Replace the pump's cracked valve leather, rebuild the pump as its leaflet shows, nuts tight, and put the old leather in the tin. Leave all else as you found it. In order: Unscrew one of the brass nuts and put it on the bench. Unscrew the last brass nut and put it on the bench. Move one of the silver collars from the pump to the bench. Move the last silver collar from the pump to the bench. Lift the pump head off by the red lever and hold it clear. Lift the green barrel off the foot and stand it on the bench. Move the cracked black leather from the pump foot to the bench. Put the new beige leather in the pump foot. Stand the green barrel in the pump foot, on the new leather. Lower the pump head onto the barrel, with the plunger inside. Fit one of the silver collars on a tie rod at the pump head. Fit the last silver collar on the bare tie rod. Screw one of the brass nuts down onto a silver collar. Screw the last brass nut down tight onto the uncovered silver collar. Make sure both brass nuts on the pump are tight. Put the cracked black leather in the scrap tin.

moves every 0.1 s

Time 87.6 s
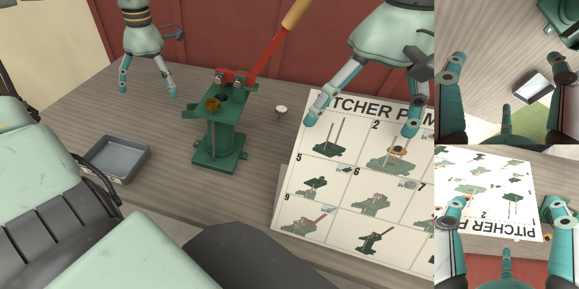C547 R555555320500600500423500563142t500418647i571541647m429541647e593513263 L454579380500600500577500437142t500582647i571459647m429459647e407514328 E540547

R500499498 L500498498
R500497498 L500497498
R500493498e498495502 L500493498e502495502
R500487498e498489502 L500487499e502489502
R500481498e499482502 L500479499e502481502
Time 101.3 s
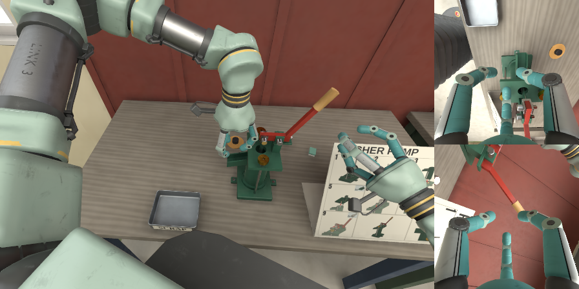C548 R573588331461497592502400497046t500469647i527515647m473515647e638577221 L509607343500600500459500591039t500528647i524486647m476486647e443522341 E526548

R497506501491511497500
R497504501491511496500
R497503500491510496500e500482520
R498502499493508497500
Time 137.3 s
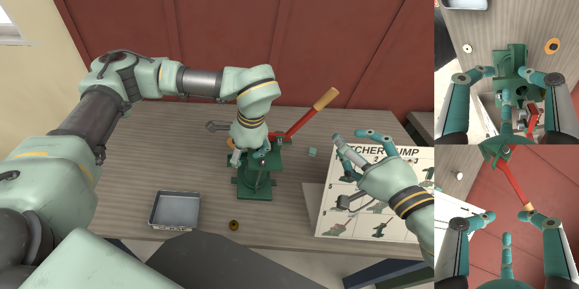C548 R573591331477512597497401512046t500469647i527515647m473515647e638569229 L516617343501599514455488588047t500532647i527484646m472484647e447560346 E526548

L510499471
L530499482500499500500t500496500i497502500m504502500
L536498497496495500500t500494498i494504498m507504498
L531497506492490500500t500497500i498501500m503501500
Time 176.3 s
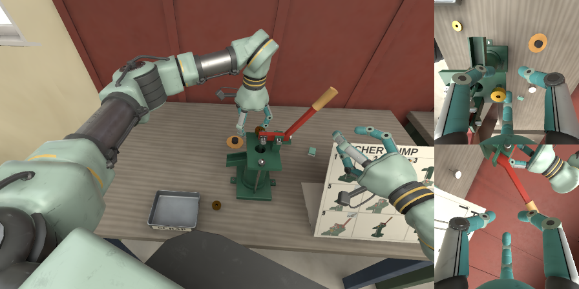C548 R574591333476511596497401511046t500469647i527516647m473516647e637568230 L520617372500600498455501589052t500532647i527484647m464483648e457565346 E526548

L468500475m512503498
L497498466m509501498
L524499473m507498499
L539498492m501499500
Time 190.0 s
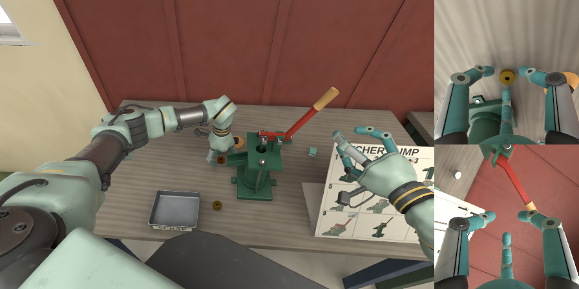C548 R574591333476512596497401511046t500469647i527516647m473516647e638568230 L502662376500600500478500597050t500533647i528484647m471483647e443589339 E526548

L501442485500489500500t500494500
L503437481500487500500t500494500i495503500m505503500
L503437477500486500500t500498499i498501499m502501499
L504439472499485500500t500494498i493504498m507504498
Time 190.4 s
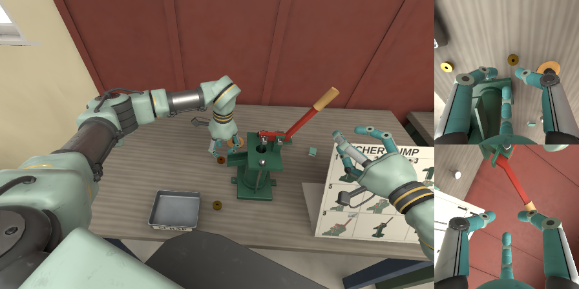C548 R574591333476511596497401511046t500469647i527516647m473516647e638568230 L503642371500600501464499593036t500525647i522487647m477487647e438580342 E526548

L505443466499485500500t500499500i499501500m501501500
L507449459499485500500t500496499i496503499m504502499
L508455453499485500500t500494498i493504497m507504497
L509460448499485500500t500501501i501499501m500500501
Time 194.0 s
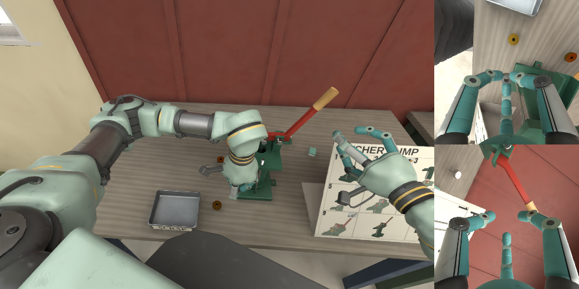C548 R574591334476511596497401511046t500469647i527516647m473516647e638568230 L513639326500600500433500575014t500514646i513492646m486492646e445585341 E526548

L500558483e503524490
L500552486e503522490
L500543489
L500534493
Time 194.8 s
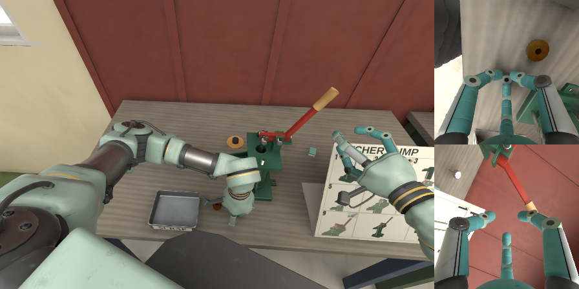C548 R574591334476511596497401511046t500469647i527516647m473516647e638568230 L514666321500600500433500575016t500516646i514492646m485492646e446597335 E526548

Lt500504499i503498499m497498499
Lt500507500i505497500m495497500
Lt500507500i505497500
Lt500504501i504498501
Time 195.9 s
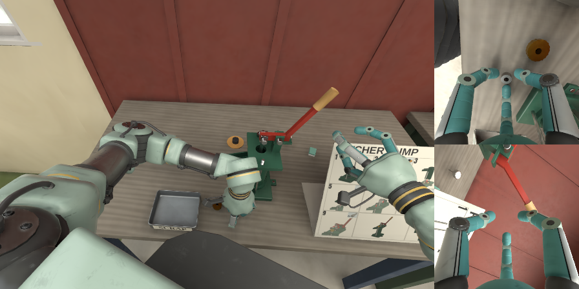C548 R574591334476511596497401511046t500469647i527516647m473516647e638568230 L514666321500600500433500575031t500524646i521488646m480488646e446597336 E526548

L497473502500501500500t500500501i501499500m498500500
L491456508500504500500t500499500m499500500
L484448514500507500500i499501500m501500500
L478443518500510500500m501500500
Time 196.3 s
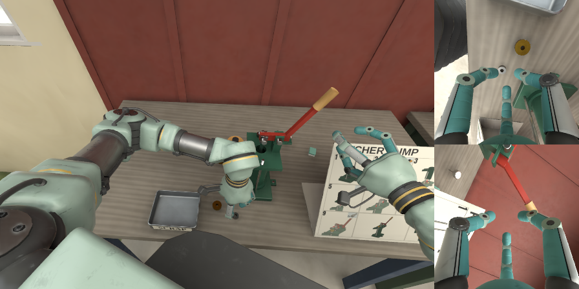C548 R574591334476511596497401511046t500469647i527516647m473516647e638568230 L511652324500600500437500578033t500524647i522488646m479488646e443590339 E526548

L476443521500511500500
L478443525500512500500
L482445531500512500500
L490450538500512500500
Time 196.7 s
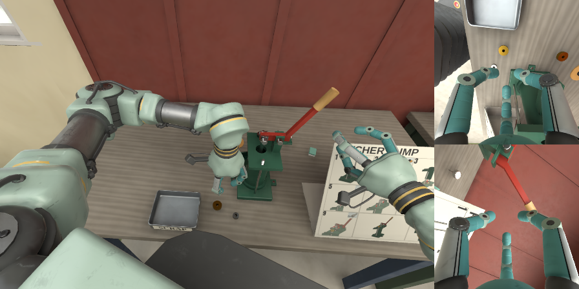C548 R574591334476511596497401511046t500469647i527516647m473516647e638568230 L504633333501600500449500586032t500524646i521488646m479488646e435575343 E526548

L498456545500512500500
L506463551500512501500
L511468555500512501500
L515472556500512500500
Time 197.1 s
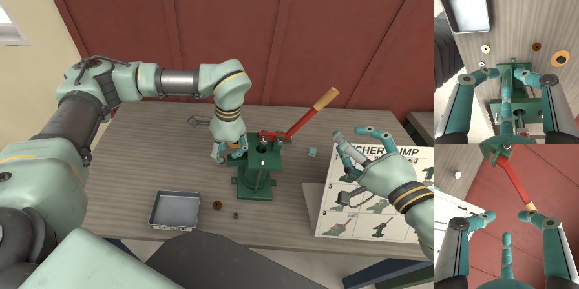C548 R574591334476511596497401511046t500469647i527516647m473516647e638568230 L506621351500600500461500592032t500524646i521488646m479488646e435563345 E526548

L517474556500511500500
L523475551501510500500
L532478543501509500500
L545486524501507500500
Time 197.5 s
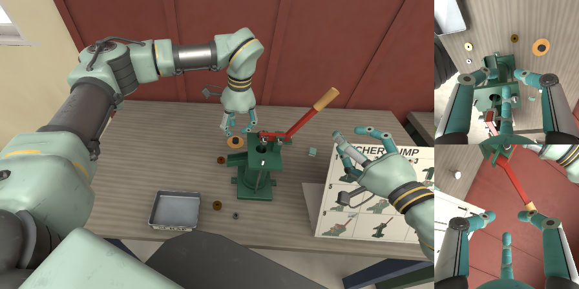C548 R574591333476512596497401511046t500469647i527516647m473516647e638568230 L513614366500600499471501596032t500524646i521488646m479488646e445555346 E526548

L553494506i499500500
L551503494t500496499i495503498m505503498
L541508492t500500501i499500500m500500501
L524515495t500497499i496502499m504502499
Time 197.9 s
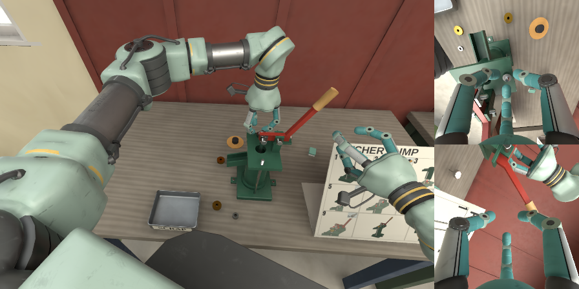C548 R574591333476511596497401511046t500469647i527516647m473516647e638568230 L529614368499600499475500597027t500522646i518490646m481489646e462554346 E526548

L510519497t500497500i498501501m502501501
L501516499t500495500i497502501m504502500
L498510499i497501501m503502501
Lt500496500i496502500m504502500
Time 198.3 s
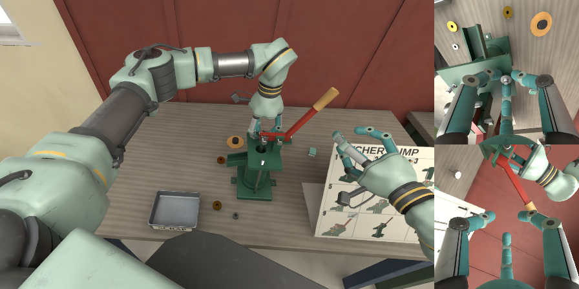C548 R574591333476511596497401511046t500469647i527516647m473516647e638568230 L533619368500600500475500597020t500518647i516491647m484491647e465558346 E526548

Lt500499500i499501500m501501500
Lt500496499i495503498m505503498
Lt500494497i491505495m509505495
Lt500492496i489506494m511506494
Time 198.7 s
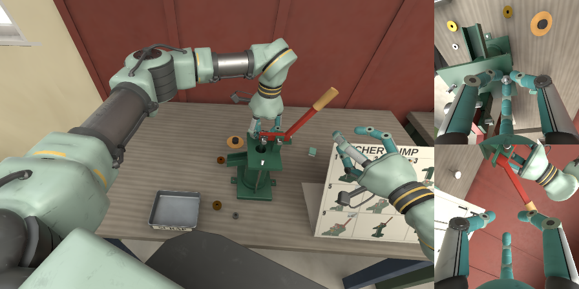C548 R574591333476511596497401511046t500469647i527516647m473516647e638568230 L532620368500600500475500597015t500516646i514492646m486492646e465558346 E526548

R496499500500501500500 L499499499
R485503500500504500500 L499492499m509505495
R471509501500507500500 L499484499
R456515502500510500500 L499477499
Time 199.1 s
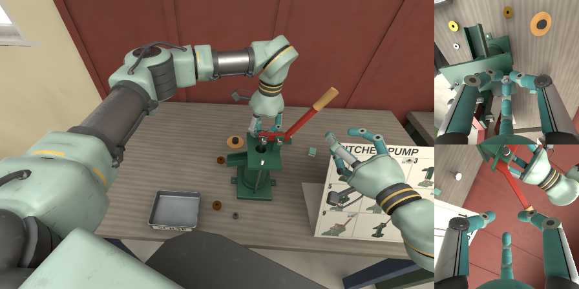C548 R569593334481511597498401511046t500469647i527516647m473516647e636571234 L532617367500600500475500597014t500515646i513493646m487492645e465557346 E526548

R448517502500513500500e465546558 L496477500
R444519502500514500500e453554561 L485483501
R443519502500514500500 L470491504
R444519503500514499500 L452498508
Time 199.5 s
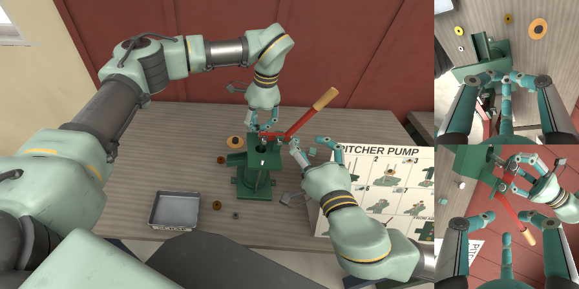C548 R551600335496512599500401512046t500469647i527516647m473516647e622588253 L527612368500600500475500597014t500515646i513493646m487492645e461553346 E526548

R446518502500514499500e429563538 L443505510
R454514501500512499500e436551527 L444521508
R465511500500510500500e449536518 L452538505
R480505500e469520509 L460551502
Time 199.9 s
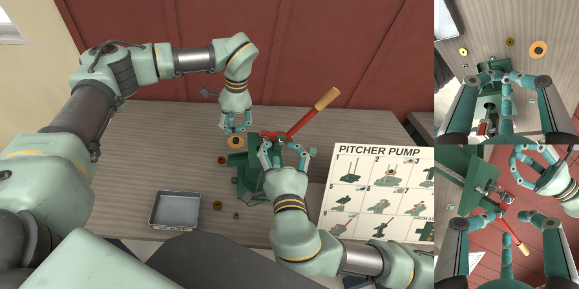C548 R537604335509512599501401512046t500469647i527516647m473516647e601607263 L510620371500600500475500597014t500515646i513493646m487492645e445557346 E526548

R491503500 L465557501
L467558499
L467558499
L466558499
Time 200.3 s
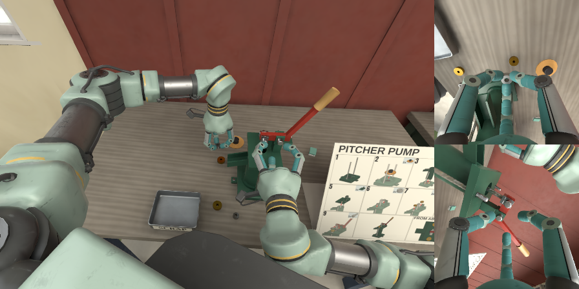C548 R535605336510512599501401512046t500469647i527516647m473516647e596610264 L498640371500600500475500597014t500515646i513493646m487492645e435568344 E526548

L466557500
L470553499
L476546500
L486537499
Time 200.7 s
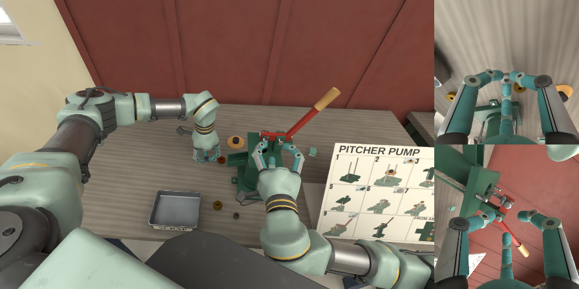C548 R535605336510512599501401512046t500469647i527516647m473516647e597610264 L488659372500600500475500597014t500515646i513493646m487492645e429578340 E526548

L493529499t500495498i493504497m506504497
L498519498t500498499i498501499m502501499
L500511498t500501500i501500500m499500500
Lt500502500i502499500m498499500
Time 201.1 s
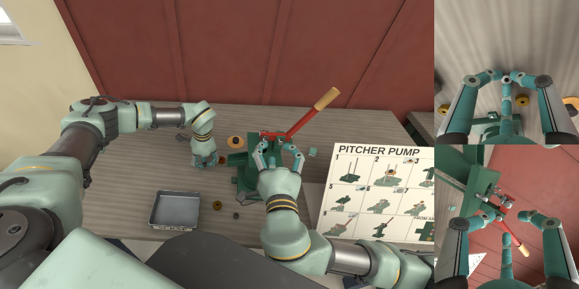C548 R535605336510512599501401512046t500469647i527516647m473516647e597610264 L487666372500600500475500597016t500516646i514492646m486492646e429583338 E526548

Lt500503500i503498500m497498500
Lt500504500i504498500m497498500
Lt500507500i505497500m495497500
L500499499t500508501i505497501
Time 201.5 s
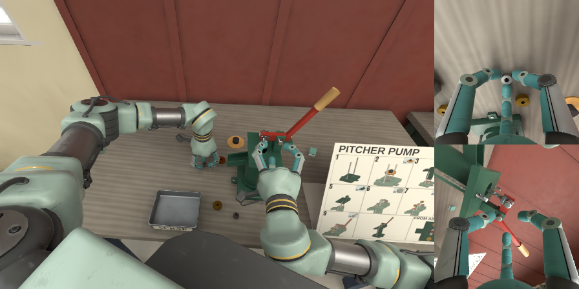C548 R535605336510512599501401512046t500469647i527516647m473516647e597610264 L487666372500600500475500597026t500521645i518490646m482490646e429583338 E526548

Lt500507501i505497501m496498501
Lt500505501i504497501
R502499498 Lt500504501m499499501
R503499498 Lt500499500i498501500m502501500
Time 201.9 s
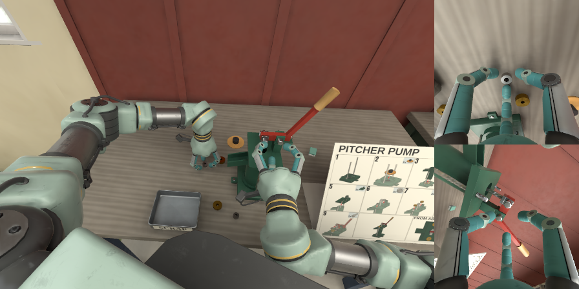C548 R536605336510512599501401512046t500469647i527516647m473516647e597610264 L487666372500600500475500597033t500526646i521488646m480488646e429583339 E526548

Lt500494498i492504497m506504497
Lt500490497i488507495m510506495
Lt500500501i502499501m498499501
hold
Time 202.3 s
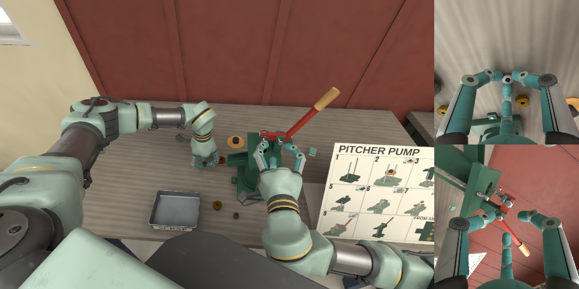C548 R536605336510512599501401512046t500469647i527516647m473516647e597610263 L487666372500600500475500597021t500520645i516491644m484491644e429583338 E526548

hold
R500499500 Lt500505502
R501500508 Lm498498501
R501501518 Lt500504501i502499501m498498501
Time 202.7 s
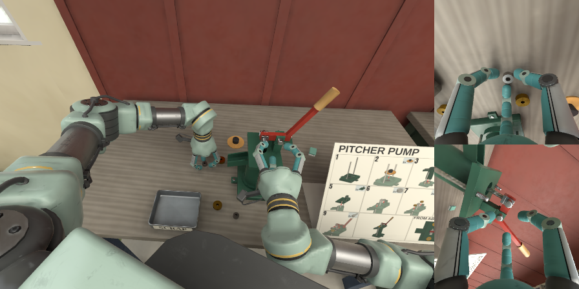C548 R536605336510512599501401512046t500469647i527516647m473516647e597610264 L487666372500600500475500597030t500523646i520489646m480489646e429583339 E526548

R502501524e501486513 Lm498498501
R502500526e501484514 Li502499501
R502500524e500485513 Lm498499501
R502499523e500486512
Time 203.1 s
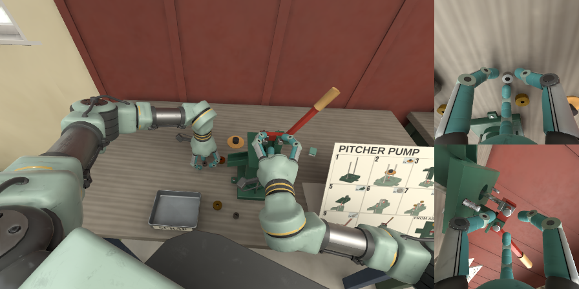C548 R536606346511512599501401512046t500469647i527516647m473516647e597605268 L487666372500600500475500597032t500525647i520488647m480488647e429583339 E526548

R502499521e499487511 Lm498499501
R502498519e499488510 Lm497499500
R502498512e499492507 Lt500500501i502499500
R501498505e500495504
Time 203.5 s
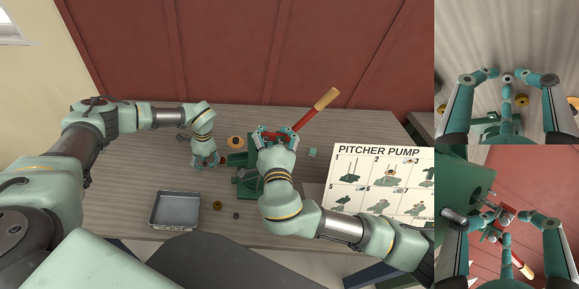C548 R537606352511512599501401512046t500469647i527516647m473516647e597602271 L487666372500600500475500597034t500525647i521488647m478487647e429583338 E526548

Lm499500500
Rt500504500i496497500m503498500 Li500500501m501501500
Rt500505500i495497500m504498500 Li499501500m502501500
Rt500505500i495497500m504498500 Lt500500499
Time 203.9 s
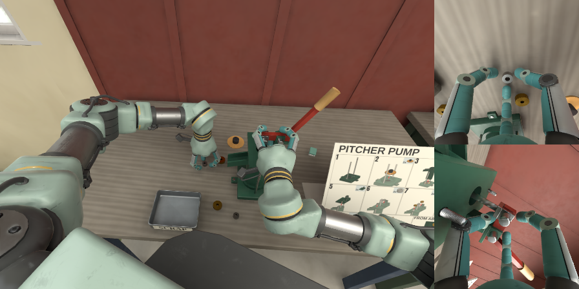C548 R537606352510512599501401512040t500472647i523513647m476514647e597602271 L487665372500600500475500597034t500525647i522487647m478488647e429583339 E526548

Rt500501500i495497500m504498500
Rt500499500i495497500m504497500 Li499501499
Ri495497500m504497500 Lt500499500
Ri495497500m504497500 Li499500500
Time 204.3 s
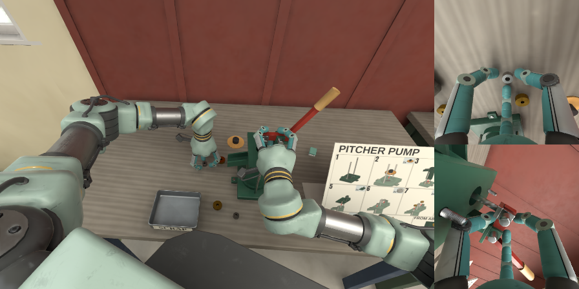C548 R537606352510512599501401512032t500471647i518510647m480511647e597602271 L487666372500600500475500597032t500524646i521488646m479488646e429583338 E526548

Ri495497500m504498500 L500500498
Ri495497500m504498500
Ri495497500m505498500
Ri494497499m504498500
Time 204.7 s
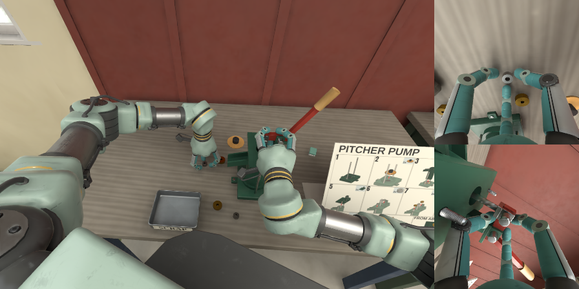C548 R537606352510512599501401512025t500471647i513508648m485509647e597602271 L487666372500600500475500597032t500524647i521488646m479488646e429583338 E526548

Ri494496499m505497500
Ri494496499m504497500
Rm505497500
Ri494495499m500500499
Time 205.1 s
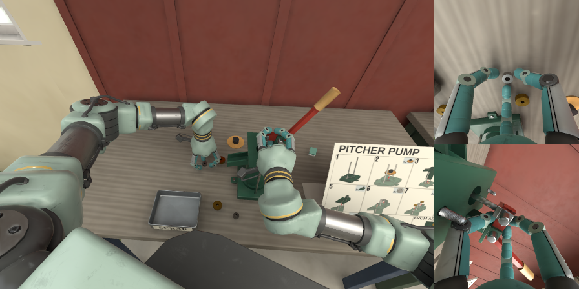C548 R537606352510512599501401512020t500471647i509507648m488507647e597601271 L487666372500600500475500597032t500524647i521488646m479488646e429583339 E526548

Rt500507498i492494495m507496496
Rt500519492i479486483m521487485
Rt500529485i469480469m531481473 Li501500500
Rt500532482i468478466m532480469
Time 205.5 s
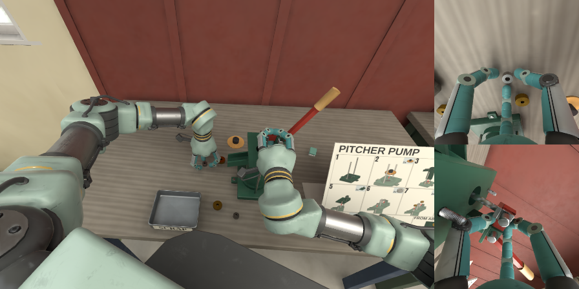C548 R537606352510512599501401512012t500474646i504506645m493505644e597601271 L487666372500600500475500597032t500524647i521488646m479488646e429583339 E526548

Rt500531483i469479468m531481471
hold
Rt500530484
hold
Li499500500
R500498498 L500498498t500502500i501499500m499499500
R500492499498500500500 L501486497
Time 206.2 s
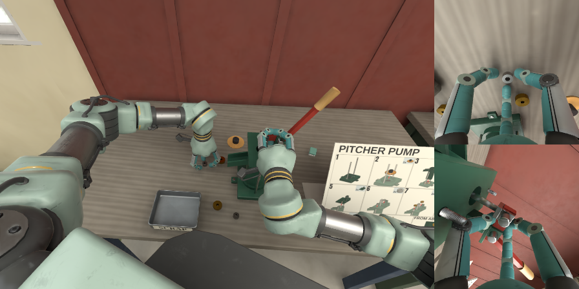C548 R537606352510512599501401512012t500474646i504506645m494506644e597601271 L487666372500600500475500597033t500525647i521488646m479488646e429583338 E526548

R500486499496500500500 L502471496500499500500t500505500i504498500m496497500
R500479499494500501500 L507452492500497500500t500512500i510494500m489494500
R501475498494501500500 L511441486500494500500t500519500i517490500m483490500
R501472498495501500500e499485511 L515435481500493500500t500524500i522487500m478488500
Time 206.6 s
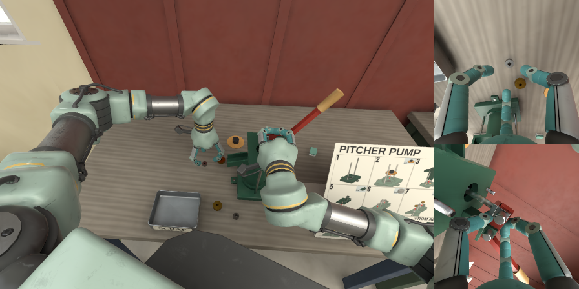C549 R537603352510521597502402521012t500468647i503499644m494499643e596600271 L489651368500600500471500596061t500540647i533481647m467481647e427576339 E526548

R501467498497501500500t500536482i470484470m530486473 L516433479500492500500m483490500
R500456497498500500500t500538481 L517433478500492500500
R500450497e498480514 L517433478500492500500
R500443497e497477516 L517435479500492500500
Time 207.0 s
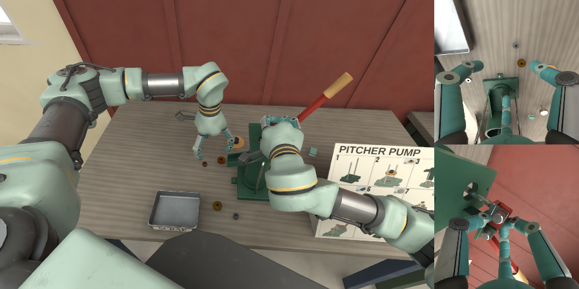C549 R537591352510524597502403524013t500467648i503498643m493498643e595596275 L495628362500600501462500592091t500553647i546473646m454473647e426566341 E526548

R501441497e497474517 L516439481500493500500
R500441497e495474517 L513450484499494500500
R500441497e495473517 L510462487499496500500
R500449497e495475515 L506477491
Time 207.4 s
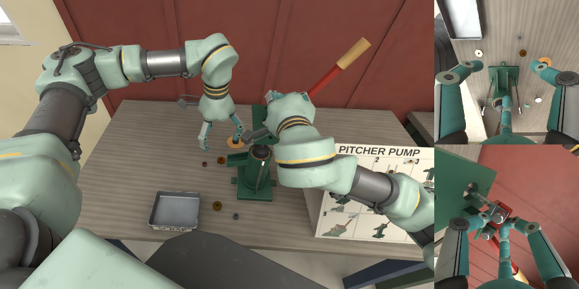C549 R537573352510524597502403524013t500467648i503498643m493498643e593588281 L499613358501600500455500590091t500553647i546473646m453473647e429557343 E526548

R500459497e497478512 L503489495500499500500
R500474497
L500498498
hold
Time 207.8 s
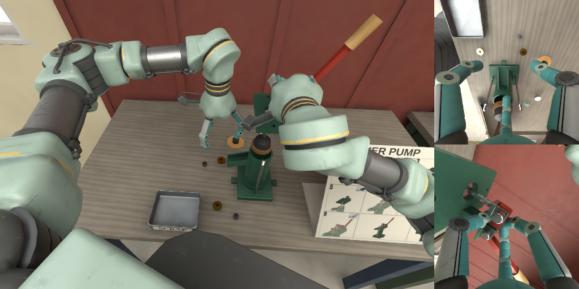C549 R537566352510524597502403524013t500467648i503498643m493498643e592583284 L499611357500600500455500589091t500553647i546473646m453473647e430555343 E526548

hold
hold
hold
hold
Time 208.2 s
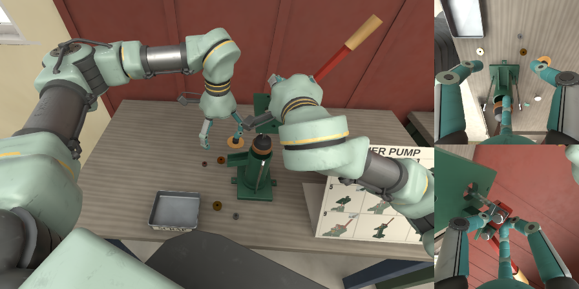C549 R537566352510523597502403523013t500467648i503498643m493498643e592583284 L499611357500600500455500589091t500553647i546473646m453473647e430555343 E526548

R500494496 L500498497
R500493495 L501498496
hold
hold
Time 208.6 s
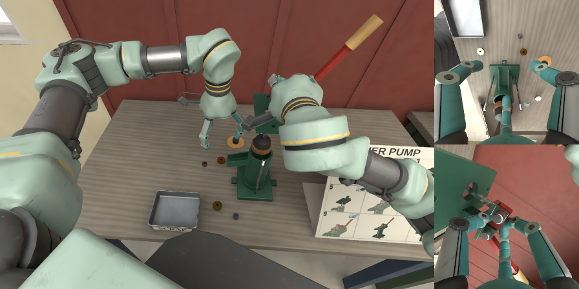C549 R537566352510523597502403523013t500467648i503498643m493498643e592583284 L499611357500600500455500589091t500553647i546473646m453473647e430555343 E526548

hold
hold
hold
hold
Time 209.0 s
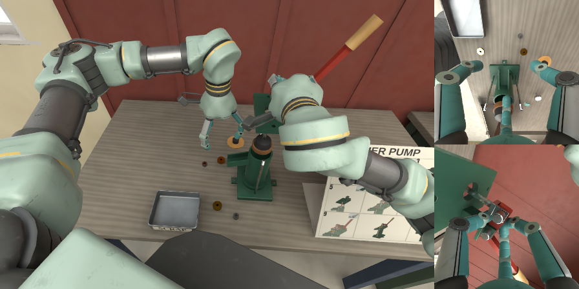C549 R537566352510524597502403523013t500467648i503498643m493498643e591583284 L500611357500600500455500589091t500553647i546473646m453473647e430555343 E526548

hold
hold
R504489496
R507485496
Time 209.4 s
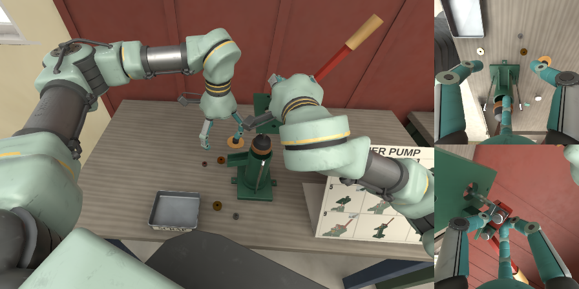C549 R537565352510524597502403524013t500467648i503498643m493498643e592583284 L500611357500600500455500589091t500553647i546473646m453473647e430555343 E526548

R513478495
R517474495
R523469494e521479495
R528465494e527476492
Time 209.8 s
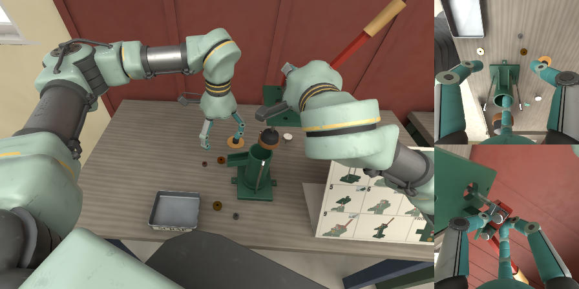C549 R543558351510524597502403523013t500467648i503498643m493498643e595579283 L500611357500600500455500589091t500553647i546473646m453473647e430555343 E526548

R534462494e532473488
R540460494e534472484 L502498497
R543462493e535475480 L511499496
R545465493e536479476 L522500494
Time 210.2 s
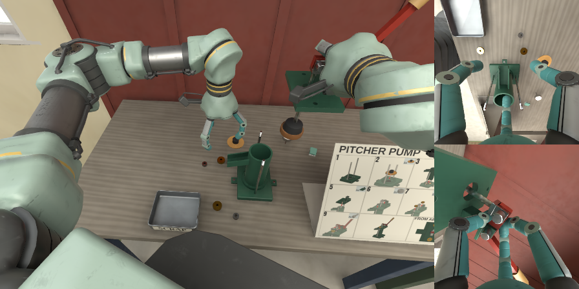C549 R556547351510524597502403523013t500467648i503498643m493498643e606570279 L501611356501600500455500589091t500554647i546473646m453473647e431555343 E526548

R547470492e536485472 L533501492
R548475493e534490470 L539502491
R546481493e530494470 L541503491
R541484494e526498472 L540503491
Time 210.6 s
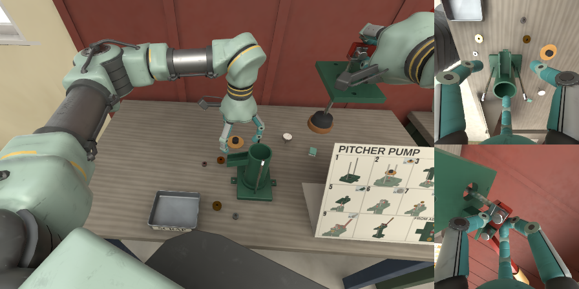C549 R572542350510524597502403523013t500467648i503498643m493498643e617566269 L514613355500600500455500589091t500554647i546473646m453473647e442556345 E526548

R535488494e521500475 L539503491
R528490494e517502479 L538505492
R521492495e512503484 L535512493
R515493495e509503488 L530522494t500496500i497502500m503502500
